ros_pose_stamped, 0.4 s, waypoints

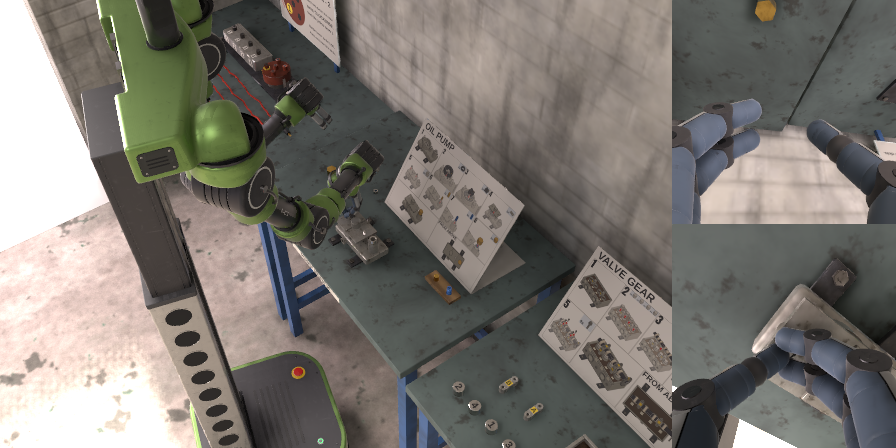R 395 193 929, 1 0 -100, 84 -54 1, 0, tips 0 -5 142, 12 3 144, -12 2 144. L 400 446 1082, 39 27 -88, -44 89 8, 32, tips 0 25 145, 12 -24 147, -12 -24 147. Base. Camera 35 -1225 2517, 15 65 -75, 95 -30 -8
right_pose: {position: {x: 0.3945, y: 0.1934, z: 0.9293}, orientation: {x: 0.876, y: 0.482, z: 0.004, w: 0.004}}
right_gripper: {position: 0.0000}
right_thumb: {thumb_x: 0.0000, thumb_y: -0.0051, thumb_z: 0.1423}
right_index: {index_x: 0.0115, index_y: 0.0031, index_z: 0.1444}
right_middle: {middle_x: -0.0115, middle_y: 0.0021, middle_z: 0.1436}
left_pose: {position: {x: 0.3995, y: 0.4459, z: 1.0824}, orientation: {x: -0.210, y: 0.947, z: 0.093, w: 0.224}}
left_gripper: {position: 0.0319}
left_thumb: {thumb_x: 0.0000, thumb_y: 0.0249, thumb_z: 0.1455}
left_index: {index_x: 0.0115, index_y: -0.0241, index_z: 0.1470}
left_middle: {middle_x: -0.0115, middle_y: -0.0242, middle_z: 0.1468}
base: {forward: 0.0000, left: 0.0000, turn_left: 0.000}

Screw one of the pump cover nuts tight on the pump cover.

right_pose: {position: {x: 0.3925, y: 0.1928, z: 0.9255}, orientation: {x: 0.991, y: 0.130, z: 0.002, w: 0.000}}
right_thumb: {thumb_x: 0.0000, thumb_y: 0.0000, thumb_z: 0.1413}
right_index: {index_x: 0.0115, index_y: 0.0010, index_z: 0.1433}
right_middle: {middle_x: -0.0115, middle_y: -0.0007, middle_z: 0.1436}
left_pose: {position: {x: 0.3992, y: 0.4455, z: 1.0828}, orientation: {x: -0.210, y: 0.947, z: 0.094, w: 0.224}}
left_gripper: {position: 0.0321}
left_thumb: {thumb_x: 0.0000, thumb_y: 0.0250, thumb_z: 0.1454}
left_index: {index_x: 0.0115, index_y: -0.0235, index_z: 0.1470}
left_middle: {middle_x: -0.0115, middle_y: -0.0238, middle_z: 0.1468}
base: {forward: 0.0000, left: -0.0001, turn_left: 0.000}
